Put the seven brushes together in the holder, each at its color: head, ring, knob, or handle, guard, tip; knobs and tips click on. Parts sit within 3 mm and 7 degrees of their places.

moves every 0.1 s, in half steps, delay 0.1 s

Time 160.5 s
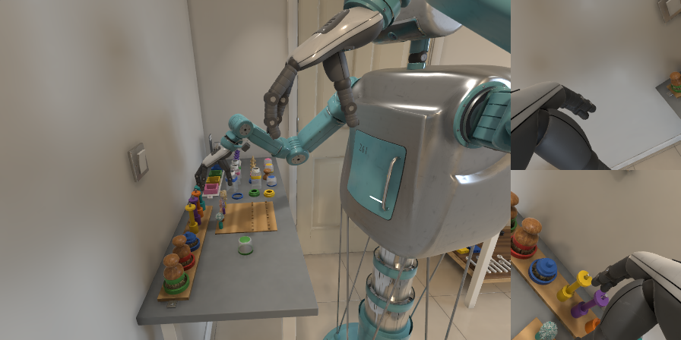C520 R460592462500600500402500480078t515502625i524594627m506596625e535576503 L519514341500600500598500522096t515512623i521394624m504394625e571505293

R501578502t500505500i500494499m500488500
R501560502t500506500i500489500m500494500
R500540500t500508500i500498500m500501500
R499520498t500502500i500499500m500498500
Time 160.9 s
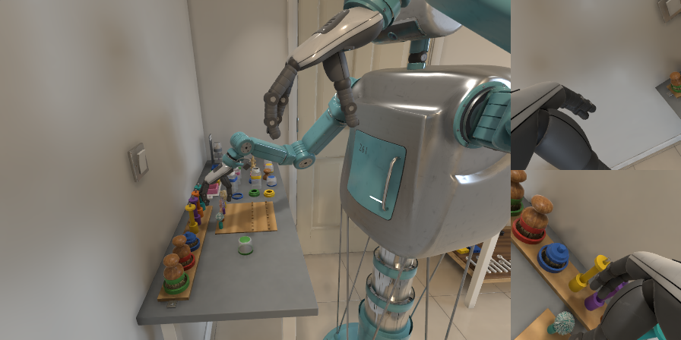C520 R460606462500600500402500480060t515510624i524585625m506585625e541581503 L519514341500600500598500522096t515512623i521394624m504394625e571505293

Rt500501500i500497500m500496500
Rt500501500i500496500m500497500
Rt500499500i500499500m500498500
Rt499500500i500499500
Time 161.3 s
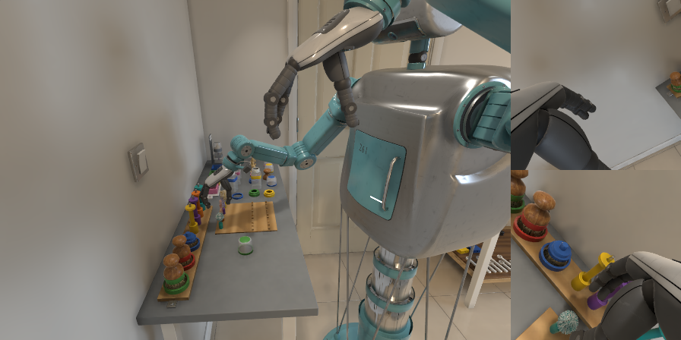C520 R460608462500600500402500480055t515513624i524583625m506583625e542581503 L519514341500600500598500522096t515512623i521394624m504394625e571505293

R500512500t500504500i500495500m500495500
R500536500i500495500m500495500
R500558500i500495500m500495500
R500570500t500504500i500495500m500495500
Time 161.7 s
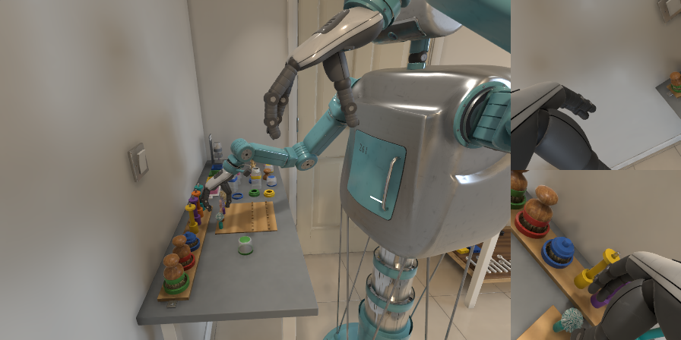C520 R459613462500600500402500480048t515516625i524579626m506578626e543582503 L519514341500600500598500522096t515512623i521394624m504394625e571505293

R500570500t500504500i500495500m500495500
R500560500i500495500m500495500
R502544499t500504500i500495500m500495500
R500528500t500504500i500495500m500495500
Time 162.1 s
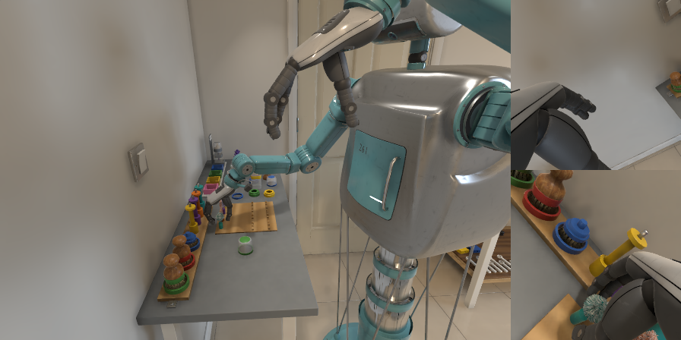C520 R459626462500600500402500480038t515520625i524573626m506573626e547585501 L519514341500600500598500522096t515512623i521394624m504394625e571505293

R500514500t500504500i500494500m500495500
Rt500504500i500494500m500495500
Rt500505500i500494500m500495500
R501500502t500505500i500494500m500495500
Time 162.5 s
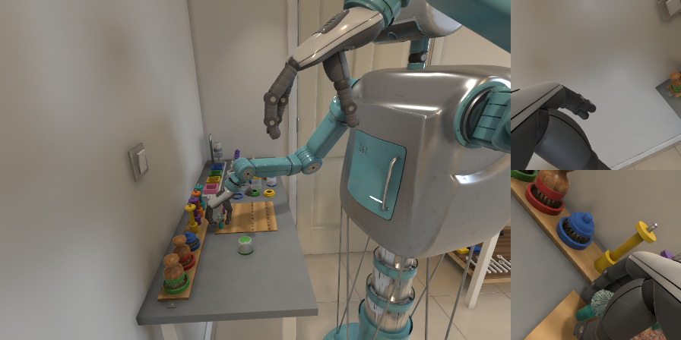C520 R459629462500600500402500480027t516524625i524566626m506567626e547585500 L519514341500600500598500522096t515512623i521394624m504394625e571505293

Rt500505500i500494500m500494500
R500500500t499505500i500494500m500494500
Rt499505500i500494500m500494500
Rt500505500i500494500m500494500
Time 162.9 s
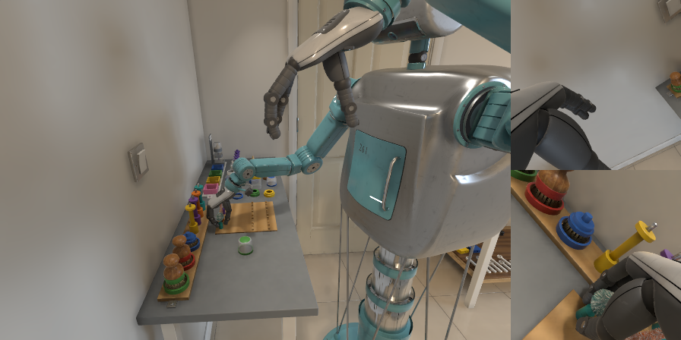C520 R460629462500600500402500480015t515530625i524559626m506560626e547585501 L519514341500600500598500522096t515512623i521394624m504394625e571505293

Rt500505500i500494500m500494500
Rt500502499i500498499m500499499
Rt501507498i499496498m500497498
Rt501513495i498494497m500494496
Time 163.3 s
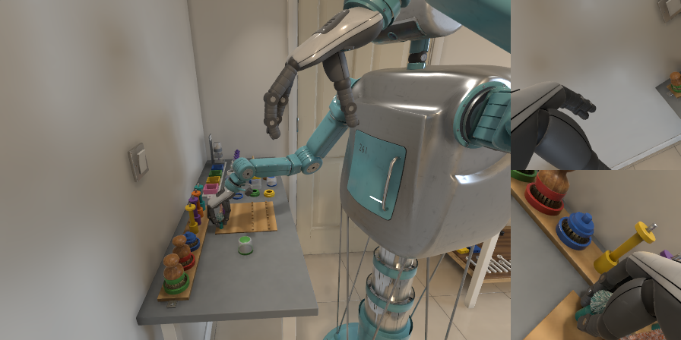C520 R459629462500600500402500480010t515532625i524556626m506557626e547585500 L518514341500600500598500522096t515512623i521394624m504394625e571505293

Rt502517495i498492497m499492496
Rt501515495
Rt501515495i498491497m499492496
hold
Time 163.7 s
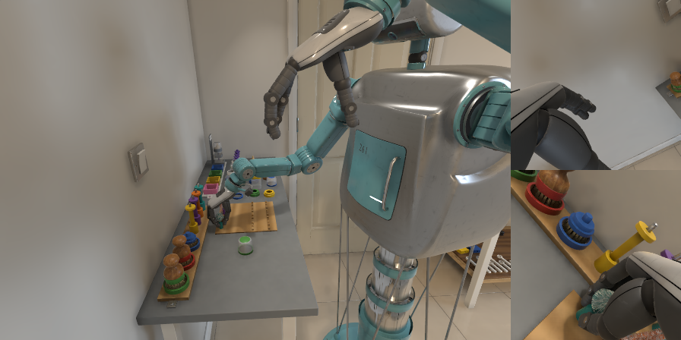C520 R460629462500600500402500480007t515535624i524556626m506556625e547585500 L519514341500600500598500522096t515512623i521394624m504394625e571505293

hold
R500480500
R501456502
R497428505
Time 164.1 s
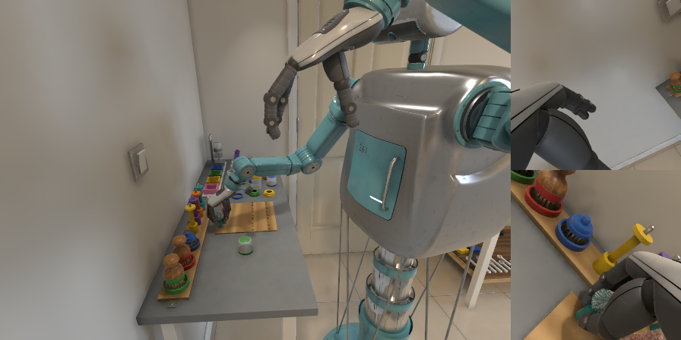C520 R460626462500600500402500480007t515534624i524556626m506556625e547585501 L518514341500600500598500522096t515512623i521394624m504394625e571505293

R493412510
R480408524
R467418545
R457434560
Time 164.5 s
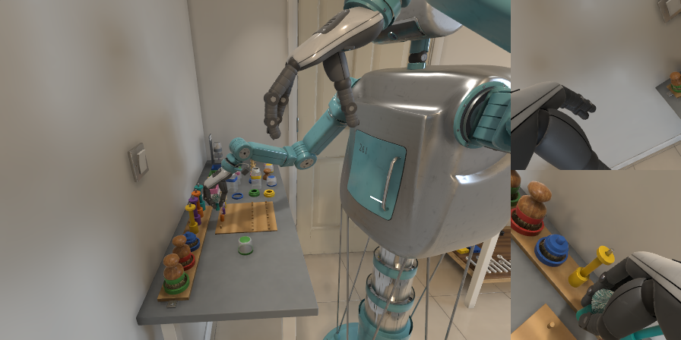C520 R457609465500600500402500480007t515534624i524556626m506556625e543581504 L519514341500600500598500522096t515512623i521394624m504394625e571505293

R448450573
R445460578
R444464581
R445466578
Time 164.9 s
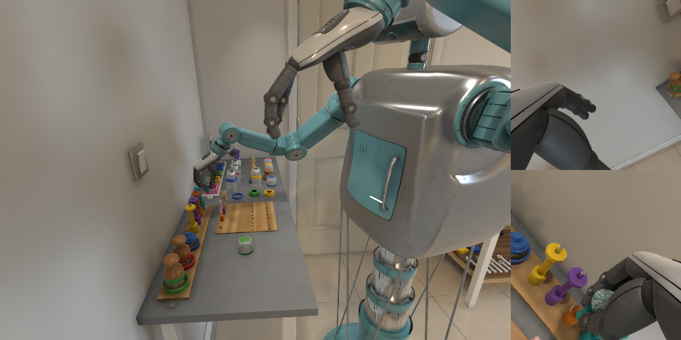C520 R446598481500600500402500480007t515534624i524556626m506556625e535573508 L518514341500600500598500522096t515512623i521394624m504394625e571505293

R448468573
R460474555
R474482539
R487492518
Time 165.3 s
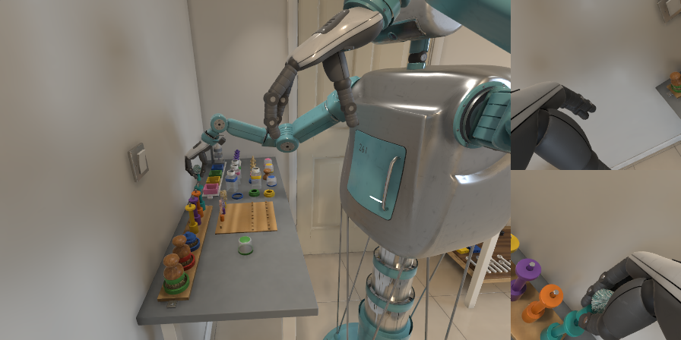C520 R436592494500600500402500480007t515534624i524556626m506556625e528565510 L518514341500600500598500522096t515512623i521394624m504394625e571505293

R495498505501502502500
hold
hold
R500500500
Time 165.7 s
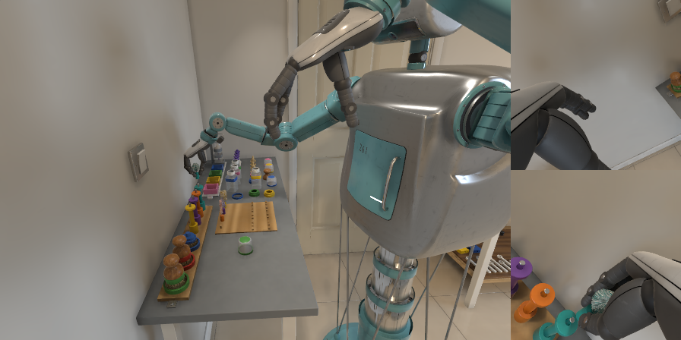C520 R435592496500600500402500481007t515534624i524556626m506556625e527563511 L519514341500600500598500522096t515512623i521394624m504394625e571505293

R500506500
R500520500498500501500
R500530500496500501500
R500530500
R500522500
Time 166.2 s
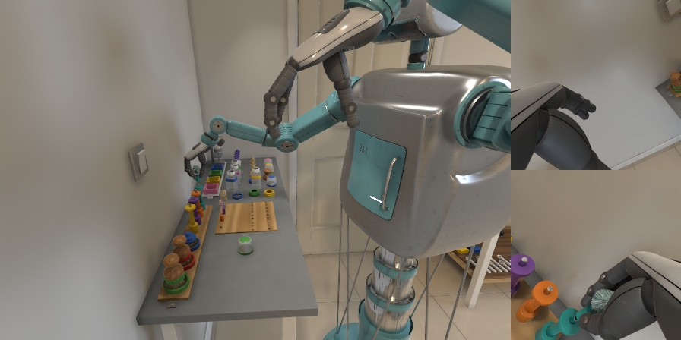C520 R435595496499600499402499481007t515534624i524556626m506556625e528565510 L519514341500600500598500522096t515512623i521394624m504394625e571505293

hold
hold
hold
R502510501t501521492i497488495m500489495
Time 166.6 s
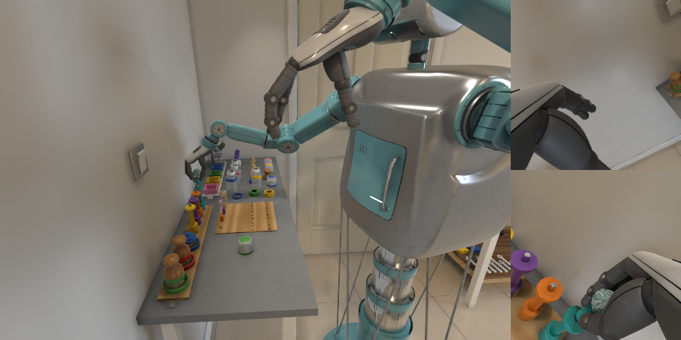C520 R435598496499600498402499481006t515534624i524556626m506556625e528565510 L519514341500600500598500522096t515512623i521394624m504394625e571505293

R502518501t502524490i497486494m500488494
R502526501
R504532501
R504534501
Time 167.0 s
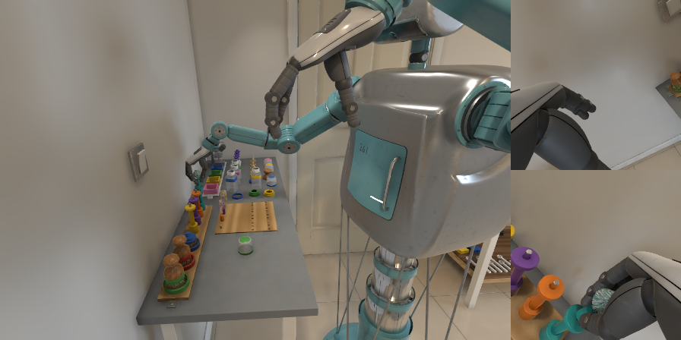C520 R435600496498600498402498481006t515535624i524555625m507556625e529566510 L519514341500600500598500522096t515512623i521394624m504394625e571505293

R506538500
Rt503525490i497488495
hold
R502524501
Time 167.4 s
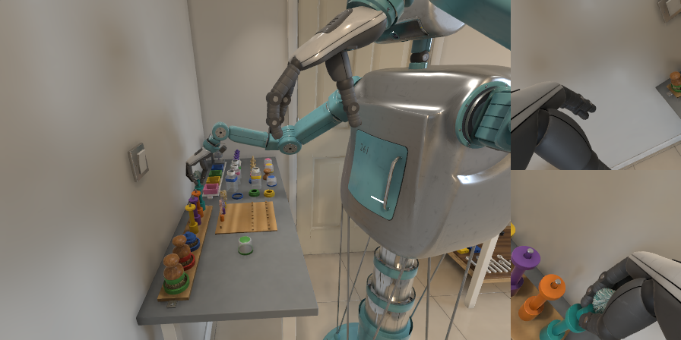C520 R435600496497600498402496481005t515535624i524554625m507556625e530567510 L519514341500600500598500522096t515512623i521394624m504394625e571505293

R501512502
R498502501
R498496501
R500494500
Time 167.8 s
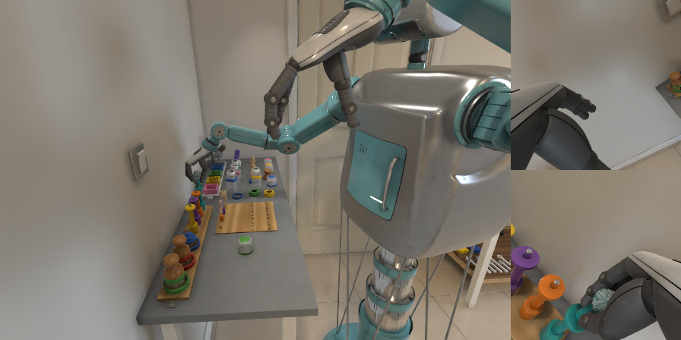C520 R435600496499600498402498481006t515535624i525555625m507556625e529566510 L518514341500600500598500522096t515512623i521394624m504394625e571506293

hold
hold
hold
R500504500500494500500
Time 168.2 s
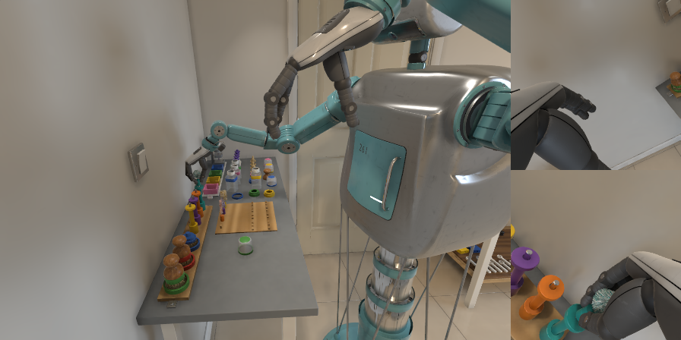C520 R435599496499600498402499481006t515535624i525555625m507556625e529566510 L519514341500600500598500522096t515512623i521394624m504394625e571505293

R500508500500486500500
R502514501500478500500
R502522501500472500500
R503530503499470498500
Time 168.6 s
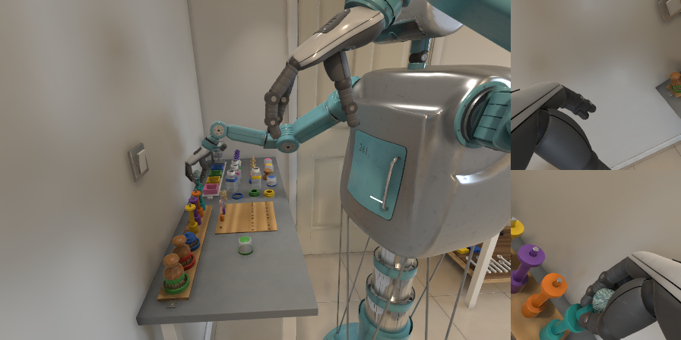C520 R435600496498600498405498470006t515535624i525555625m507556625e528565510 L519514341500600500598500522096t515512623i521394624m504394625e571505293

R505536503499472498500
R507538502501478496500
R506540500501484496500
R506540500
